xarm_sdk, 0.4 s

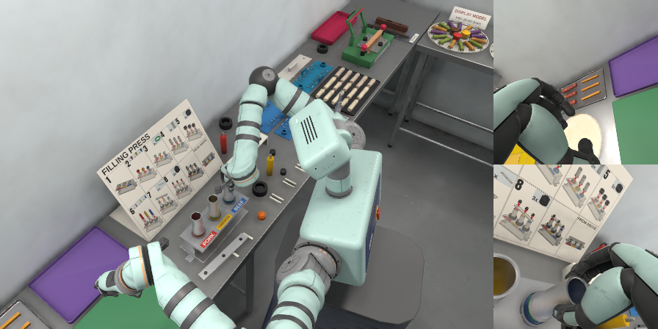R 410 -51 166, 2 -2 -100, 68 -73 3, 28, tips 13 19 104, 20 59 105, 5 60 105. L 452 439 334, 0 0 -100, -97 -26 0, 21, tips 14 -16 90, 14 -62 92, 5 -37 63. Base. Camera 59 691 1181, 24 -62 -75, -93 -36 0
right.set_servo_cartesian([410.3, -50.8, 166.2, 178.5, -0.2, 43.1])
right.set_gripper_position(292)
right.move_thumb(12.5, 19.0, 104.2)
right.move_index(20.0, 59.0, 105.1)
right.move_middle(5.0, 59.6, 105.2)
left.set_servo_cartesian([452.1, 439.4, 334.2, -179.9, -0.1, -74.9])
left.set_gripper_position(220)
left.move_thumb(13.9, -16.1, 90.3)
left.move_index(13.8, -62.3, 91.8)
left.move_middle(4.8, -36.8, 62.6)
base.move(0.0, 0.0, 0.0)

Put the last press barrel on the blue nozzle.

right.set_servo_cartesian([409.9, -52.0, 185.7, 178.5, -0.2, 42.8])
right.set_gripper_position(356)
right.move_thumb(12.5, 15.7, 104.4)
right.move_index(20.0, 63.1, 105.3)
right.move_middle(5.1, 62.1, 105.5)
left.set_servo_cartesian([452.1, 439.5, 334.1, -179.9, 0.0, -74.9])
left.set_gripper_position(217)
left.move_thumb(13.8, -16.3, 91.1)
left.move_middle(4.9, -36.8, 62.7)
base.move(-0.1, -0.1, 0.0)
